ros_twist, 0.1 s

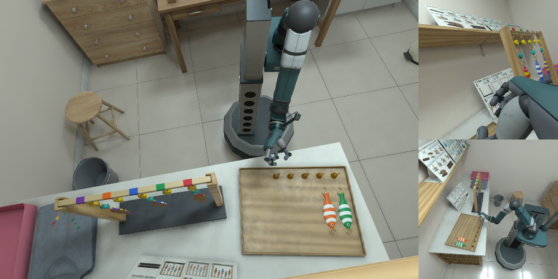R 5 -597 1011, 41 -84 -35, -80 -52 30, 26, tips 16 18 107, 16 75 107, 6 43 74. Base. Camera -170 -885 1908, -12 39 -91, 99 6 -10

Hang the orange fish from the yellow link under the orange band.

twist: {linear: {x: 0.000, y: 0.000, z: 0.000}, angular: {x: 0.00, y: 0.00, z: 0.00}}
gripper: {position: 0.026}
thumb: {thumb_x: 0.000, thumb_y: 0.000, thumb_z: 0.000}
index: {index_x: 0.000, index_y: 0.000, index_z: 0.000}
middle: {middle_x: 0.000, middle_y: 0.000, middle_z: 0.000}
cmd_vel: {linear: {x: 0.312, y: -0.002}, angular: {z: -0.15}}
